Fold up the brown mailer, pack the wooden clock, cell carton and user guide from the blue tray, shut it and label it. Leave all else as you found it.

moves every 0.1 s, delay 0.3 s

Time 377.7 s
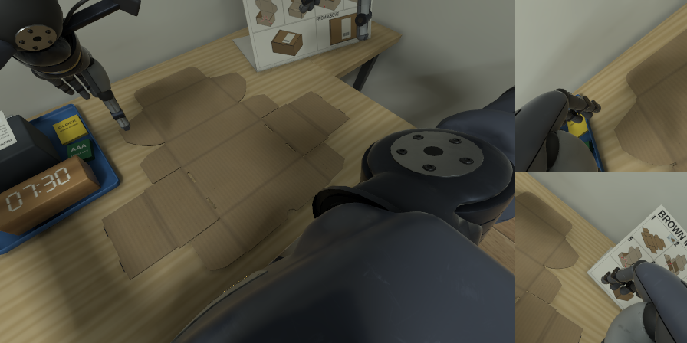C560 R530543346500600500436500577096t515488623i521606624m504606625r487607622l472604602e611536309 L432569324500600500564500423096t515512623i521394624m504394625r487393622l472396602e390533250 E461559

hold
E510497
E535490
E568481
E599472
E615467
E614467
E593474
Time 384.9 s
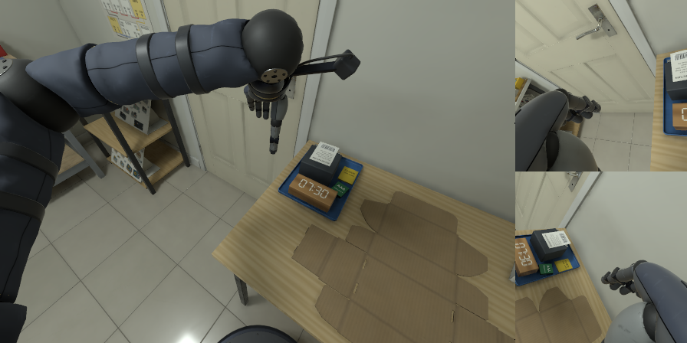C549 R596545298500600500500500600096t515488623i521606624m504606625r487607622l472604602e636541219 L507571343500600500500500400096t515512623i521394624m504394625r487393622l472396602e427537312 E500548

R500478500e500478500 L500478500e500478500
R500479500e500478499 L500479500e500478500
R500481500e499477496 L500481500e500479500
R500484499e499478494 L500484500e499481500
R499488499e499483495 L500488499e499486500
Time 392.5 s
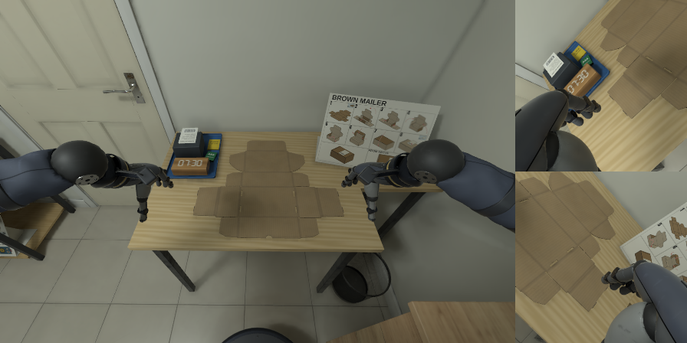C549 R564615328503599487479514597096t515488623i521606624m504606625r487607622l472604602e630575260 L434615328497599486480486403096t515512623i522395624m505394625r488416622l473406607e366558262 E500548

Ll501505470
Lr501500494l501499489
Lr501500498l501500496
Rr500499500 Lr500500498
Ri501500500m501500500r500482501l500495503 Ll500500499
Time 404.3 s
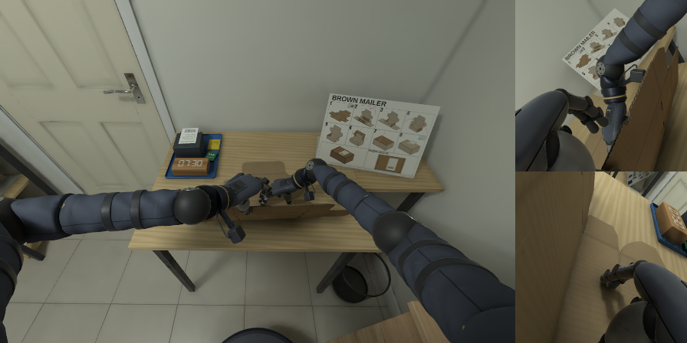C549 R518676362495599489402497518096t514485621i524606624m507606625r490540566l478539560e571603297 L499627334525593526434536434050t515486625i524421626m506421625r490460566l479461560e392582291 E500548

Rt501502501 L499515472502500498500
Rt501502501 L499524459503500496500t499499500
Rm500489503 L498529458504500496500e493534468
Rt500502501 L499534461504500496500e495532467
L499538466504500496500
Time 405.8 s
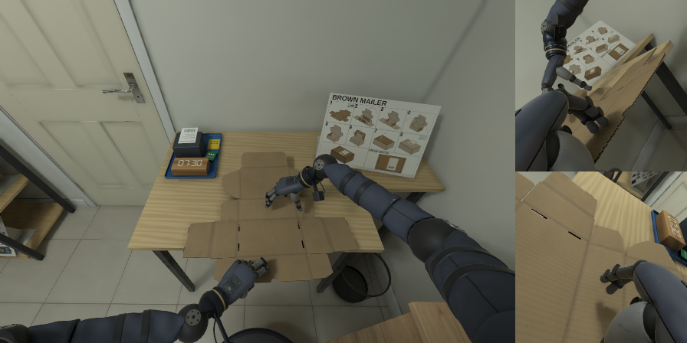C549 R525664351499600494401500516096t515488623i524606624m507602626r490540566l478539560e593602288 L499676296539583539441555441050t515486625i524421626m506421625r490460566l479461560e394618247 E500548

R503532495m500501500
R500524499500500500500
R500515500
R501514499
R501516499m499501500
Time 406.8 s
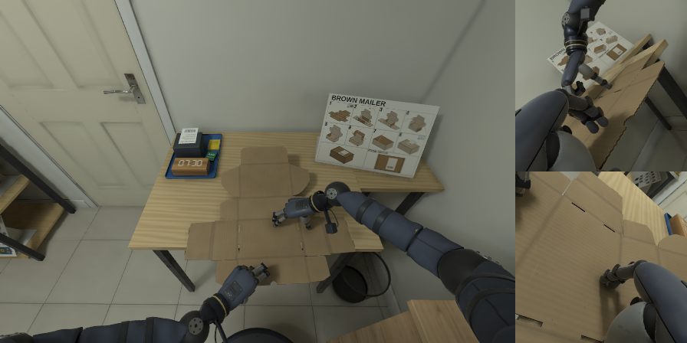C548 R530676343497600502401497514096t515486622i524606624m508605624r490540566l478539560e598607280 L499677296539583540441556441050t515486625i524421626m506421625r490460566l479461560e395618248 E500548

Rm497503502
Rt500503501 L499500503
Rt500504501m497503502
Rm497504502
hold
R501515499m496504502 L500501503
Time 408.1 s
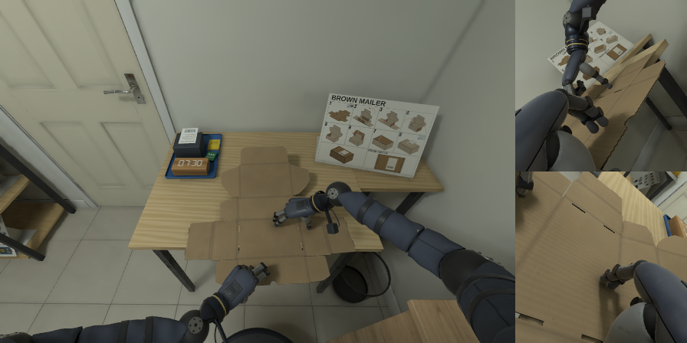C548 R530676343496600502401496514096t515487623i524606624m507606626r490540566l478539560e598607280 L499677297539583540441556441050t515486625i524421626m506421625r490460566l479461560e394618248 E500548

Rm496505500 L509478521499496500500
Rt500505501 L503469516t499497500
L500467519500496500500t499492500e495491517
L500470524499493501500t499490500
L499476530497490502500t499489500
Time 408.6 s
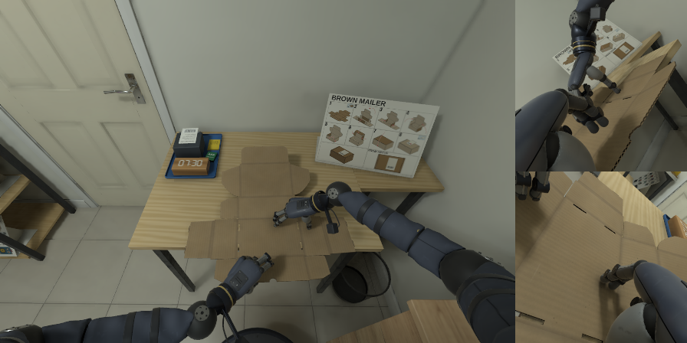C548 R530676343496600502401496514096t515488623i524606624m506606626r490540566l478539560e598607280 L502670302537583541444555438057t516493624i524421626m506421625r490460566l479461560e396619251 E500548

L498482535497488502500t499489500
Rm498503500 L496489538497487502500t499489499
Rt500503500 L494496540497487502500e513501518
Rm500502500 L493505539497487502500t500490499
Rm500502501 L491512538497487502500t499491499
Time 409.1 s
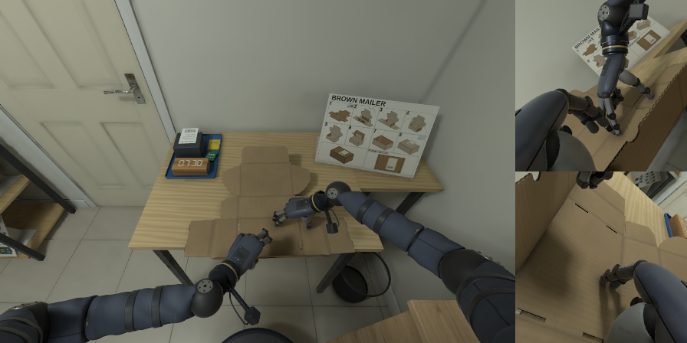C548 R531676343497600502401497514096t515490623i524606624m504608625r490540566l478539560e598607280 L501657317527586544455551427053t515488625i524421626m506421625r490460566l479461560e399617261 E500548

Rm501501501 L491519534496487502500
Rm501500502 L491522529497488502500
L493516519498492501500t497497500
Lt497498500
Rm503499502 Lt496499501
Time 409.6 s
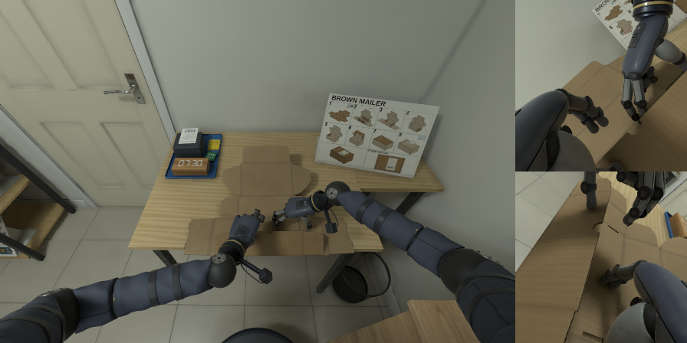C548 R530676343498600502401498515096t516490622i524606624m503609625r490540566l478539560e598607280 L497663333515589543472545415045t516481624i524421626m506421625r490460566l479461560e407620266 E500548

Rm504498502 L497509508501500501500t495500501
Lt495501501
Rm504497501 Lt494501501
Rm505497501 L496510507t494502500
Rm505496501 Lt494503500
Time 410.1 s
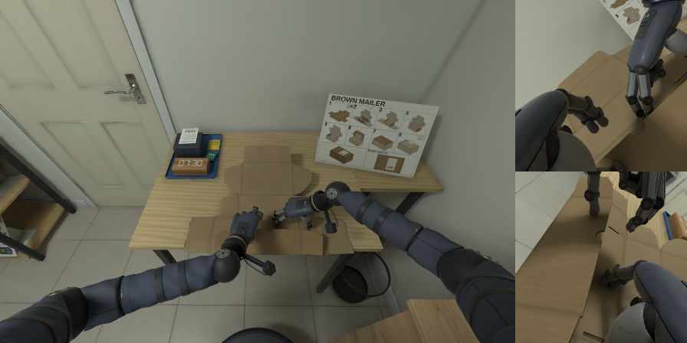C548 R530676344498600503401497516096t516490622i524606624m504609625r490540566l478539560e598607281 L497663334513590542474544414046t517482624i524421626m506421625r490460566l479461560e408620267 E500548

Rt499503501m506496502 Lt493503500
Lt493504500
Rt498503501m506495502
L496508504502501501500t492504500
L500497491503507500500t492505500e488495498
Rm505495501 L504486476505514499500e479490495
Rt496504500m505495501 L504482464506516498500e474489489
Rm504495502 L498485458505515498500t499501500
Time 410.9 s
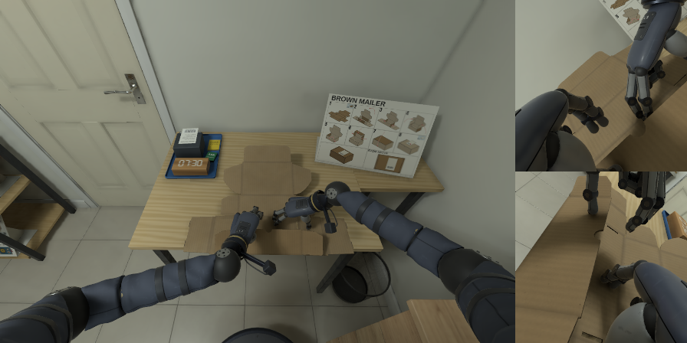C548 R530676344498600503401497516096t517489623i524606624m506608625r490540566l478539560e598607280 L497663334514590542474544414048t517483624i524421626m506421625r490460566l479461560e408620267 E500548

L484487462502510499500t501500500
Rt495504501 L469488469498505501500t504498500
Rt494504501m504493502 L460489478492499503500t505498500
L458492486488496506500t504498500e469470495
Rt494505501 L466508495489496506500e480478499
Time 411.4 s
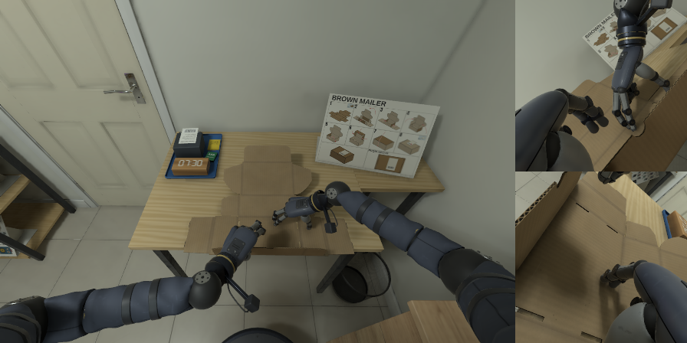C548 R530676344498600502401498516096t517488622i524606624m507608625r490540566l478539560e598607280 L496655316525586544456551426053t509488624i524421626m506421625r490460566l479461560e394614260 E500548

Rt494506501m504494503 L478525501493497504500t501499500e491491498
Rt493505501 L489537506496498502500
Rm503493503 L495538508
L499525506
L500509503
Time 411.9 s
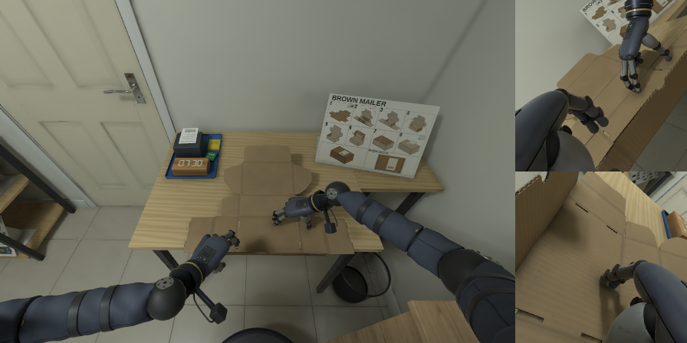C549 R530676343498600502401497517096t516488622i524606624m507607625r490540566l478539560e598607279 L477658308516594531457535417051t514486624i524421626m506421625r490460566l479461560e382604255 E500548

Rt494505500
hold
hold
Rt494505500
hold
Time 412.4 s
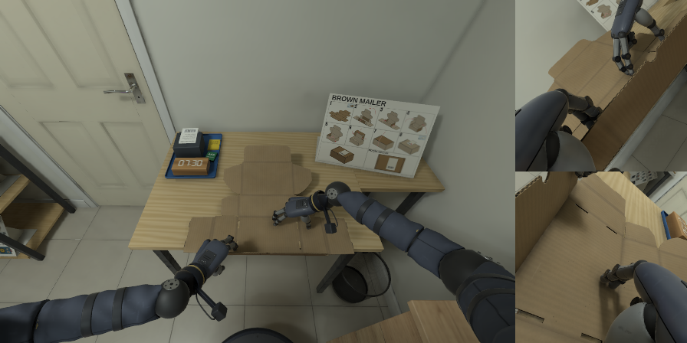C548 R530676343497600502401497517096t515488622i524606624m506607625r490540566l478539560e598607279 L476667310516594531457534417050t515486624i524421626m506421625r490460566l479461560e383606254 E500548

Rm504492502
Rt493505500
Rt495505501
Rt495504501
Rm504492502
Rt497505501
Rt497504500
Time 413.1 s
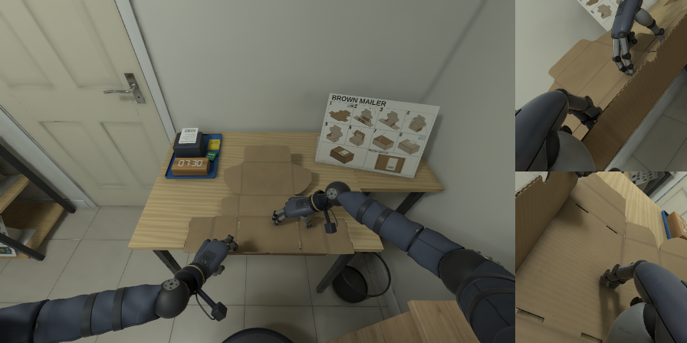C549 R530676343497600503401497516096t513488622i524606624m506607625r490540566l478539560e598607279 L476667310516594531457534417050t515486624i524421626m506421625r490460566l479461560e383606254 E500548

hold
Rt498504500
hold
Rt498505501
hold
Rt499505501m503491502
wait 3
Rt500505501
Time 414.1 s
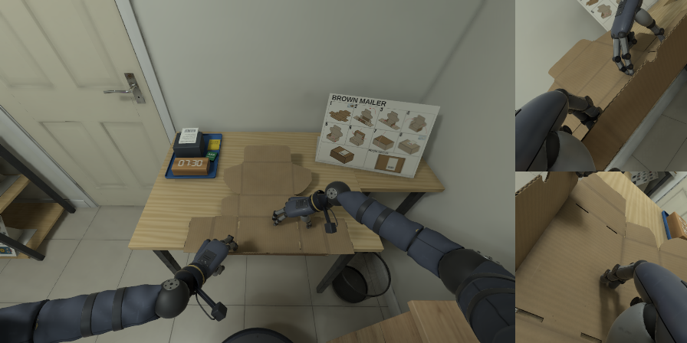C549 R530676344498600503401497516096t514489622i524606624m507607625r490540566l478539560e598607279 L476667310516594531457534417050t515486624i524421626m506421625r490460566l479461560e383606254 E500548

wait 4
Rt500505501
hold
Rt501504501 L500501502
L496501510500504500500
Rm502491503 L491500521500508500500
L491498526500511500500
L494497525500514500500
Rt501505501m502491503 L499496523501516499500
Rt502504501 L504494522502517498500
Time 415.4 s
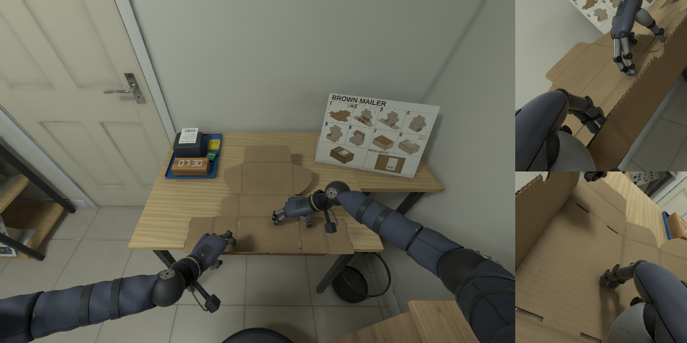C549 R530676344497600503401497515096t514488622i524606624m507607625r490540566l478539560e598607280 L473666317518594529449535421050t515486624i524421626m506421625r490460566l479461560e381601258 E500548

L510495521502518497500
Rt502504501 L514496520502518497500t499498500
L518497516502518497500t499497500
Rm502490502 L521498513502518497500t499496500
L523499507501518498500
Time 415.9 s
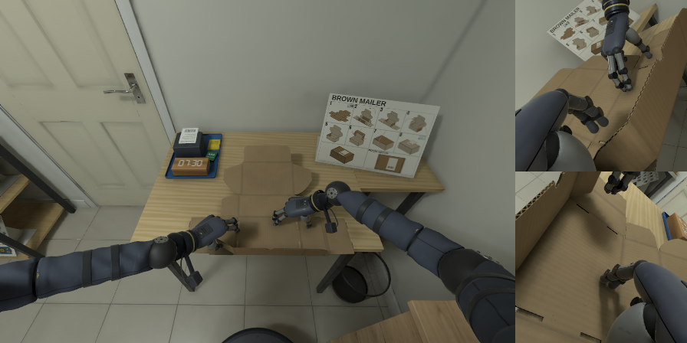C549 R530676344497600503401497515096t515489622i524606624m506607626r490540566l478539560e598607279 L477664327530592525428539442053t515488624i524421626m506421625r490460566l479461560e381594269 E500548

Rt502504501 L525499502500518499500t499496500
L525500496500518500500t500496500
L525502492499517501500t500496500
Rt503504501 L524504488499516502500t500496500
L522505485499516503500t501496500
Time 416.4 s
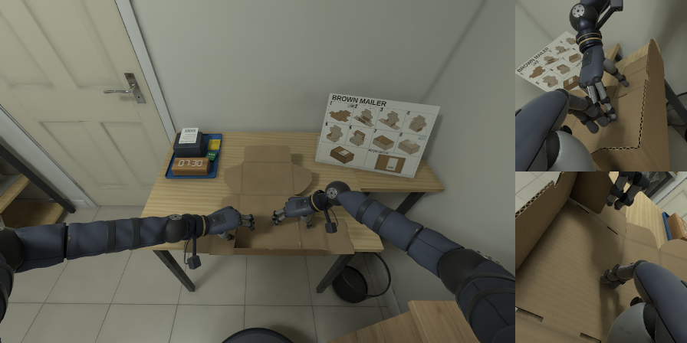C549 R530676343497600503401497515096t515488622i524606624m506606625r490540566l478539560e598607279 L488662329539590516416543467051t514487624i524421626m506421625r490460566l479461560e387590282 E500548

L518508482499512503500
L515509481499507503500
Rm502491502 L509508486t501499500
hold
Lt502501500
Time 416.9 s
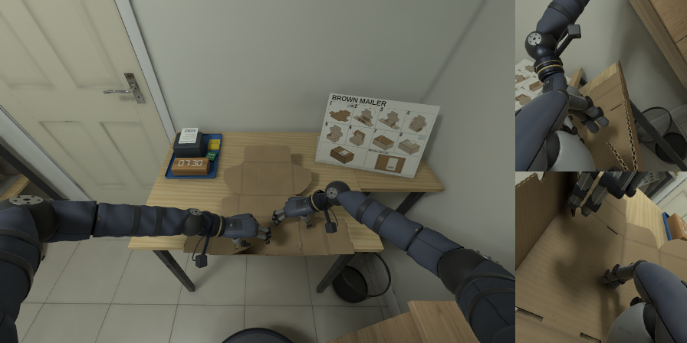C549 R530676343497600503401497515096t515488622i524606624m506606625r490540566l478539560e598607279 L499665320538592505408539490048t514483624i524421626m506421625r490460566l479461560e397585294 E500548

hold
Lt502502500
hold
Lt501502500
Lt501503500
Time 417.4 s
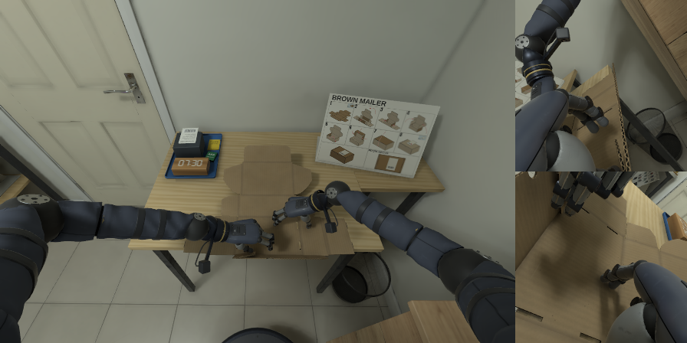C549 R530676343497600503401497515096t515488622i524606624m506606625r490540566l478539560e598607280 L501666318537593504408538491048t515483624i524421626m506421625r490460566l479461560e399585295 E500548

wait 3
Lt502502500
L501501501
L501502500
Rt503504501
hold
L500501501
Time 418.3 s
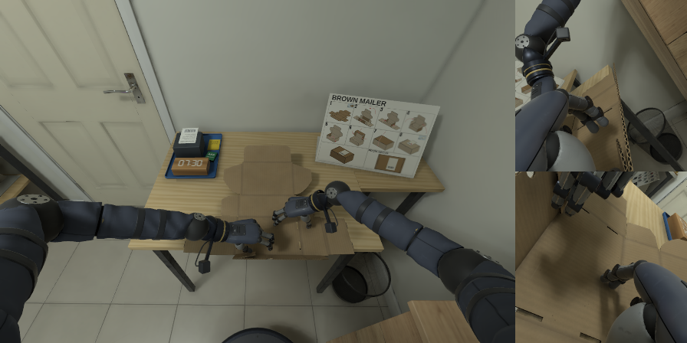C549 R530676344497600503401497515096t515488622i524606624m506606625r490540566l478539560e598607280 L501666318537593504408538491051t515486624i524421626m506421625r490460566l479461560e399586295 E500548

hold
hold
L490490510500495498500t501500500
L479479518500490496500
L471475518501488494500
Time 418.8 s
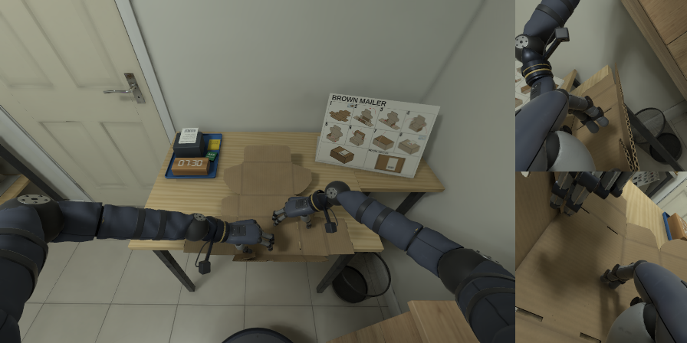C549 R530676343497600503401497515096t515488622i524606624m506606625r490540566l478539560e598607280 L501666317537593504408538491051t515486624i524421626m506421625r490460566l479461560e399586295 E500548

L468478516502488491500
L464483523502491489500t499499500
L461489533503494488500e483517466
Rt504504501m502491503 L466499543503495491500
L473508549502496495500
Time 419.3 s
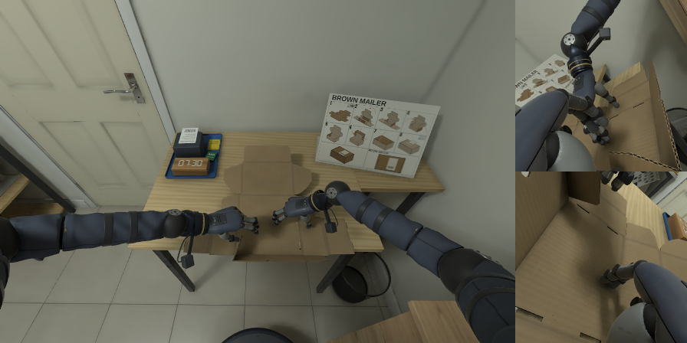C548 R530676344498600503401497515096t515488622i524606624m506606625r490540566l478539560e598607280 L486655327547587514417549475051t516486624i524421626m506421625r490460566l479461560e384586281 E500548

L479510553501496496500
L479511554501496497500
L479512552501496498500
L480514550501496498500
L485525537500497499500
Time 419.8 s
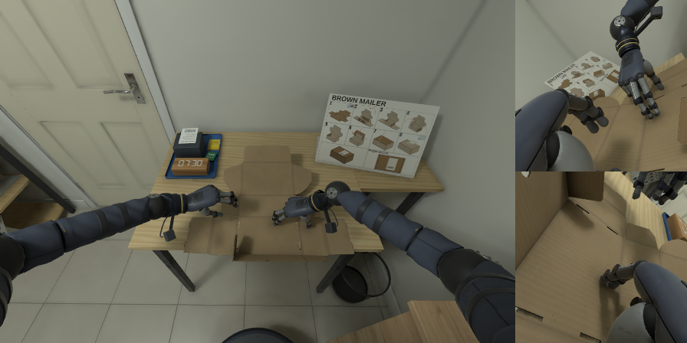C549 R530676343497600503401497515096t515488622i524606624m506606626r490540566l478539560e598607279 L472656349555581521424559472050t515486624i524421626m506421625r490460566l479461560e387592279 E500548

L493534522500498500500
L502531509
Rm502491502 L509520503
L513510501
L515503501500499500500
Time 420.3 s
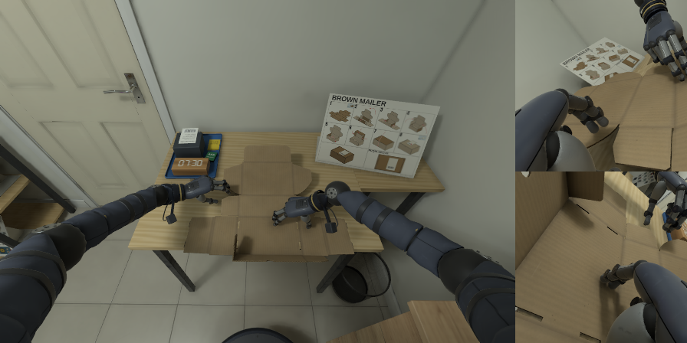C549 R530676343497600503401497515096t515488622i524606624m506606626r490540566l478539560e598607279 L465669368557579524428562469050t515486624i524421626m506421625r490460566l479461560e407601290 E500548

L511501502
hold
hold
hold
hold
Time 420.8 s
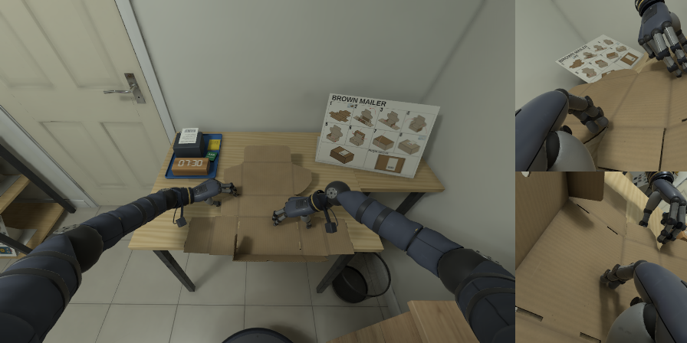C549 R530676344497600503401497515096t515488622i524606624m506606625r490540566l478539560e598607280 L471671368557579525428562469050t515486624i524421626m506421625r490460566l479461560e411603290 E500548

hold
hold
hold
hold
Rt503504501
Lt501500501
Rm501492502
hold
hold
hold
Lt500501500
Lt500501499
hold
hold
Rm502492502
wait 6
Lt501500501
hold
hold
L508491496500497500500
Rm502491503 L515481490500495501500
L516478482499496502500
L518482477498499503500t502498500
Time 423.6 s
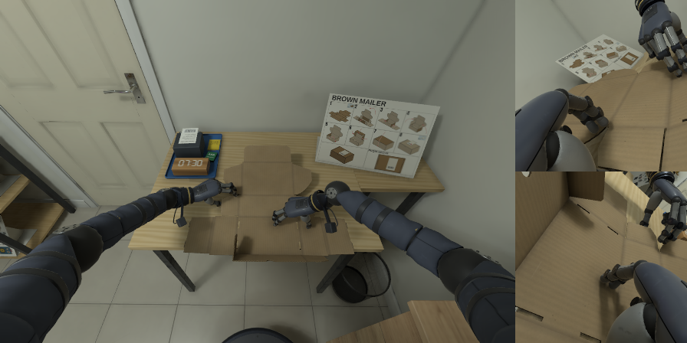C549 R530676343498600502401497515096t515488622i524606624m506606625r490540566l478539560e598607279 L472670367556579526428561467051t515487625i524421626m506421625r490460566l479461560e408603289 E500548

L521487478497500505500t502498500
L525491482496501506500t502498499
L529497488496502507500
L532502495496502507500t503497499
L533507503496502507500
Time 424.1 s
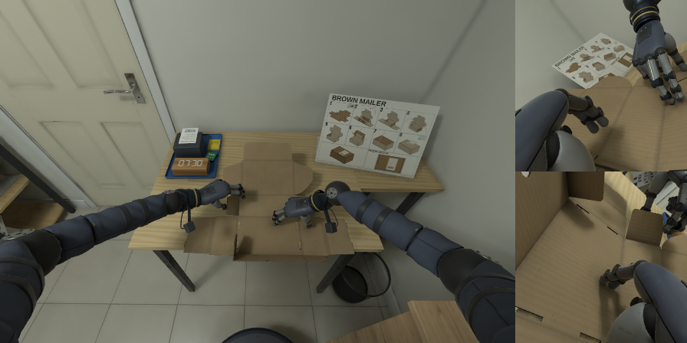C549 R530676344497600503401497515096t515488622i524606624m506606625r490540566l478539560e598607280 L482661357549584524425554463051t514487625i524421626m506421625r490460566l479461560e396596286 E500548

Rm502492502 L530513508496502507500
L526519510497502508500t502498500
L521521509497502507500
L512515506498501504500t501499501
L504506503t500499501
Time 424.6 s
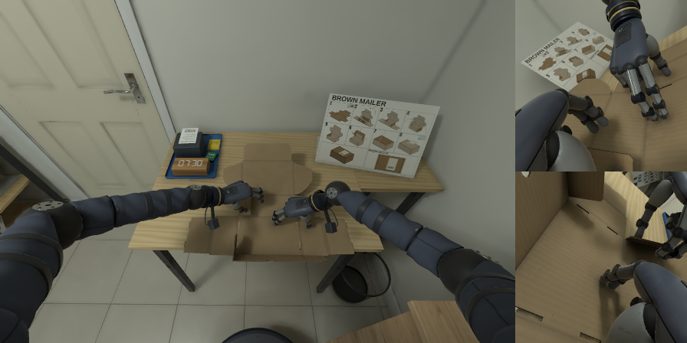C549 R530676344497600503401497515096t515488622i524606624m506606625r490540566l478539560e598607280 L497666357538591517417541463050t516485624i524421626m506421625r490460566l479461560e408591298 E500548

Lt499500501
hold
L500502502t499501500
hold
Lt498502500
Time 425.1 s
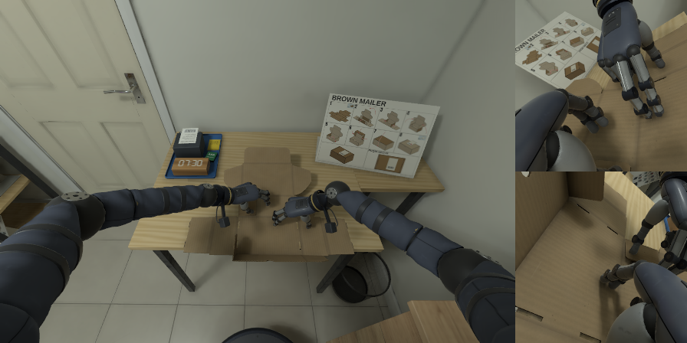C549 R530676344497600503401497515096t515489622i524606624m506606625r490540566l478539560e598607280 L500669358535593515415538463048t516484625i524421626m506421625r490460566l479461560e413590301 E500548

hold
hold
hold
Lt498502499
hold
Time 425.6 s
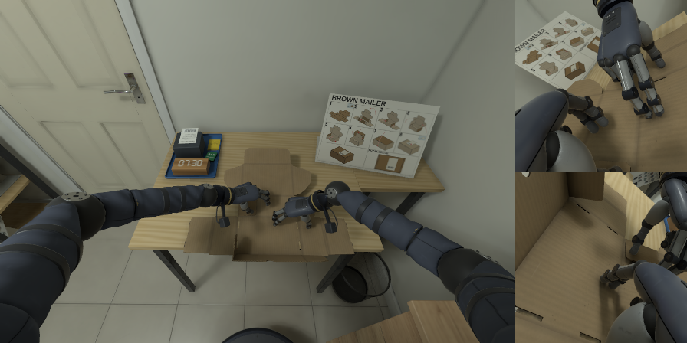C549 R530676344497600503401497515096t515489622i524606624m506606625r490540566l478539560e598607280 L500669358535593515415538463049t516485625i524421626m506421625r490460566l479461560e413591301 E500548

L496491500501499498500t498503499
L490472497502498495500
L481460494503498493500t499501500
L474459491503499492500t500499501
L468470486502501494500t501498501
L463486480501505496500
L459500476501508497500
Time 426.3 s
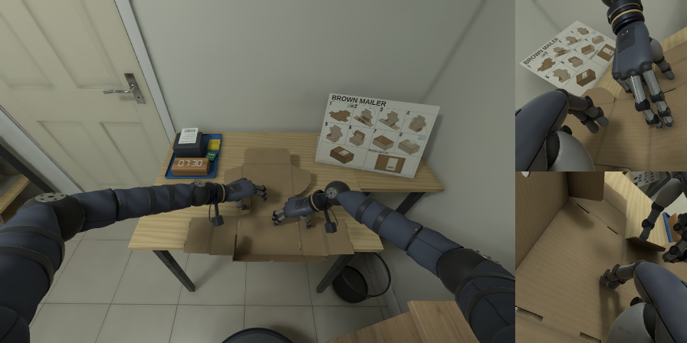C549 R530676344497600503401497515096t515489622i524606624m506606625r490540566l478539560e598607280 L494657356541589519419545463052t514487624i524421626m506421625r490460566l479461560e399586295 E500548

L458508474500509498500
L459511473499509499500
L459512474499509499500
L459513474500510499500
L459513474500510499500
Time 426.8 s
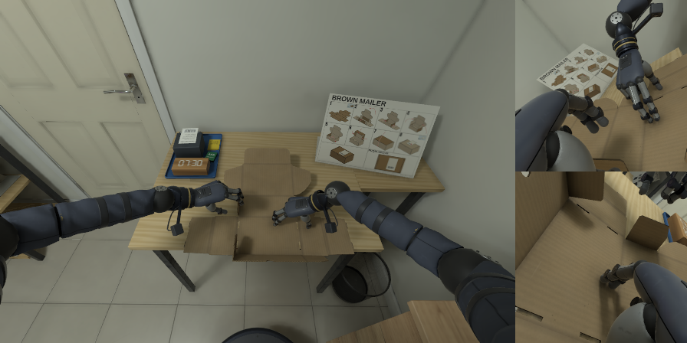C549 R530676344497600503401497515096t515488622i524606624m506606625r490540566l478539560e598607280 L474652343548586517418551473050t515486625i524421626m506421625r490460566l479461560e383584281 E500548

L459512474499509499500
L459513474499509499500
L462518476499509500500
L468527479499508500500
Rt502504501 L481536486500505500500
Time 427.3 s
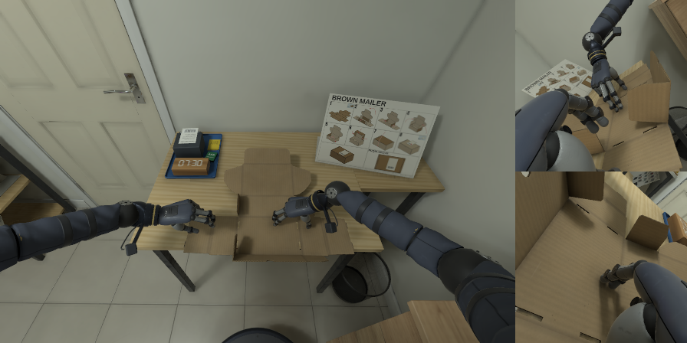C549 R530676344497600503401497515096t515489622i524606624m506606625r490540566l478539560e598607280 L451658328552585509416552487050t515485625i524421626m506421625r490460566l479461560e375582270 E500548

L497540495500502500500
L510532500
L520516501e511510509
L519504502
L510501502
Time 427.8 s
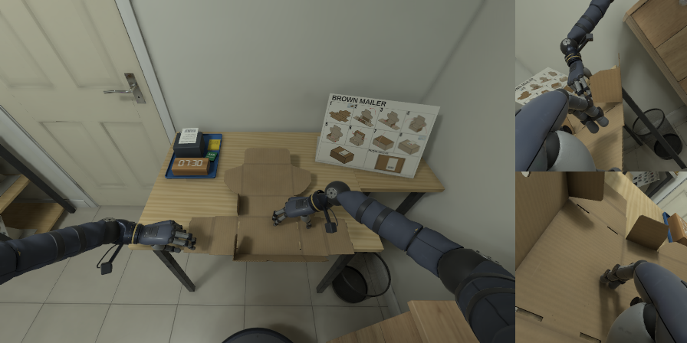C549 R530676344497600503401497515096t515488622i524606624m506606625r490540566l478539560e598607280 L441674319553585504415553495050t515485625i524421626m506421625r490460566l479461560e380591270 E500548

hold
L502500501
L502500501
Lt501497499
hold
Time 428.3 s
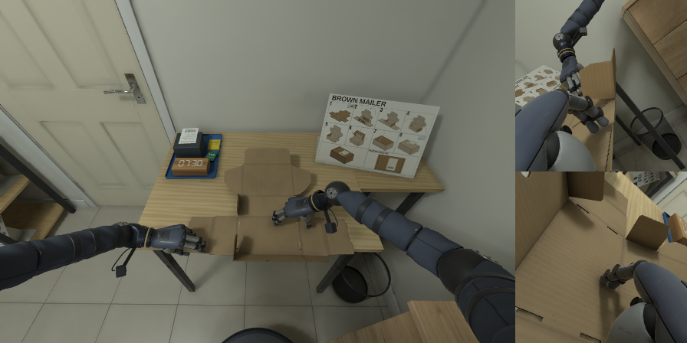C549 R530676344497600503401497515096t515488622i524606624m506606625r490540566l478539560e598607280 L447677319553585504415553495052t515488625i524421626m506421625r490460566l479461560e381591272 E500548

Lt501496500
hold
hold
Lt500496500
hold
Lt500495500
hold
Lt501495500
Rm501492503
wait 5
Rm502493502
hold
L506488506
L511470513
Rt503504501 L513460520
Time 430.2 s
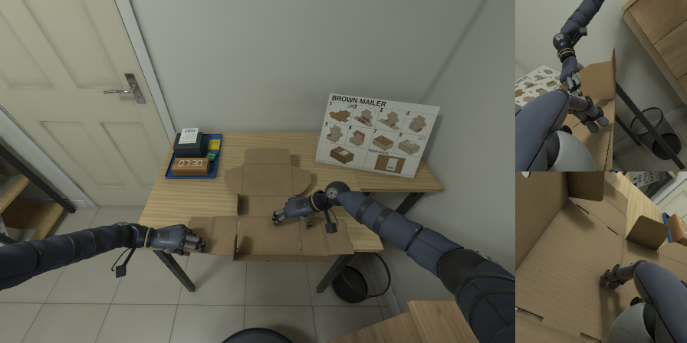C549 R530676343497600503401497515096t515488622i524606624m506606626r490540566l478539560e598607279 L447677319552585504415553495050t515486624i524421626m506421625r490460566l479461560e381591272 E500548

L513459524500500501500
L517460523499500502500t499499500
L521462520499500503500t499500500
L528464513500500503500
Rm502493502 L533466507500500504500t499500500
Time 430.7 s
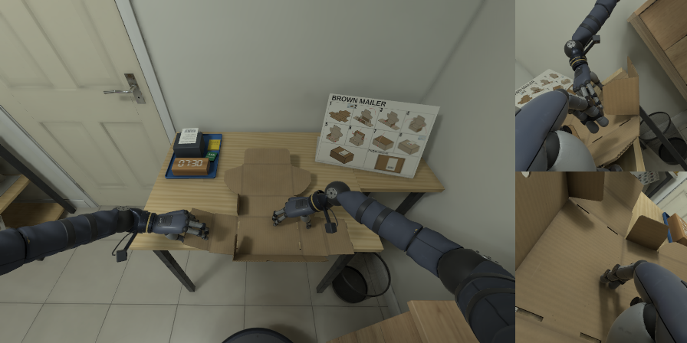C549 R530676344497600503401497515096t515489622i524606624m506606625r490540566l478539560e598607280 L452659327552586504415552495047t516483624i524421626m506421625r490460566l479461560e378582275 E500548

L538470503499500504500t499500500
L543475501499500503500t499500500
L546482501500500503500t499500500
L548488501500500504500
L549494501500500503500
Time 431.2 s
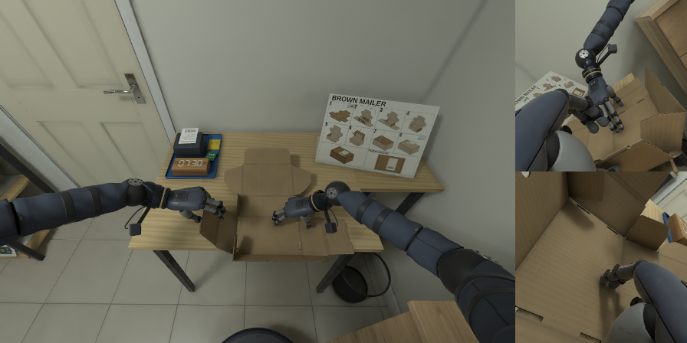C549 R530676344497600503401497515096t515489622i524606624m506606625r490540566l478539560e598607280 L469641331546589503411546494049t515485625i524421626m506421625r490460566l479461560e380572283 E500548

L548499501500500502500
L534502502500500502500
L515502502
hold
hold
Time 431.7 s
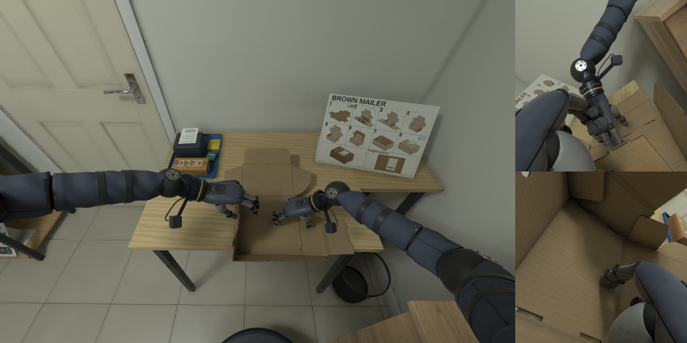C549 R530676343497600503401497515096t515489622i524606624m506606625r490540566l478539560e598607280 L492637331541591503409541494050t514486625i524421626m506421625r490460566l479461560e390569294 E500548

Lt501499499
hold
hold
hold
hold
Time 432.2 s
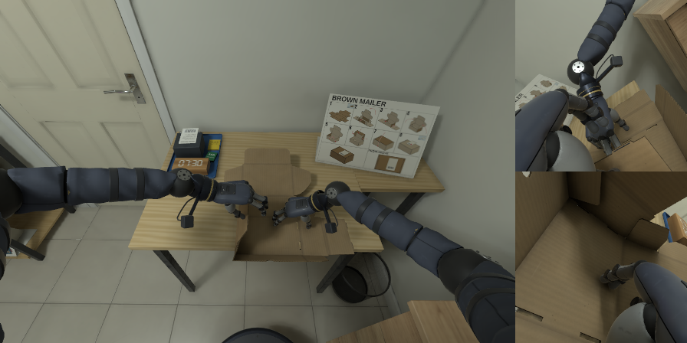C549 R530676344497600503401497515096t515489622i524606624m506607625r490540566l478539560e598607280 L495637331540592503409540494050t515486624i524421626m506421625r490460566l479461560e393568297 E500548

hold
Rt502507502i500496501m501487501 L499483504499500507500t501507501i500492500m500492500
L498469506499500515500t501511501i500490500m500490500
Ri500497501m502486501 L503474506499500519500t500512500
Rm502486502 L510494503498500520500t500507500
L514520503498500518500t500501500
Rm502485502 L515542505499499515500t500498500
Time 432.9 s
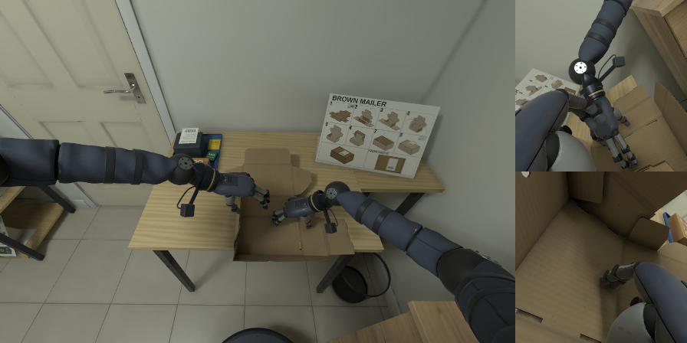C549 R530676343498600503401497515096t515487622i524602625m506605624r490540566l478539560e598607280 L495629332524597502403524494069t515496625i524412626m506412625r490460566l479461560e400547303 E500548

Rm502484502 L511553505500499510500
Rt502508502m502483502 L507554505500499506500
L502554504500499503500
Rm502482502 L499554504
L499553503
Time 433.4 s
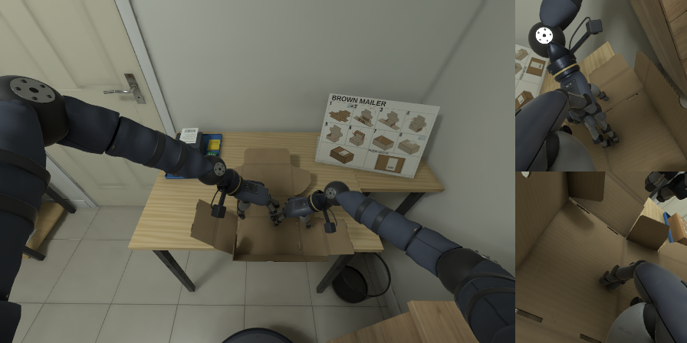C549 R530676343498600502401497515096t515488622i524602625m506605624r490540566l478539560e598607280 L499646333502600500400502493070t515496624i524411626m506411625r490460566l479461560e421542312 E500548

Rm502481502 L500550502
Rt501508502i500499501 L500536501
Rm502480503 L500522501
R505511494 L501515501
R505507495m501480502 L499517500
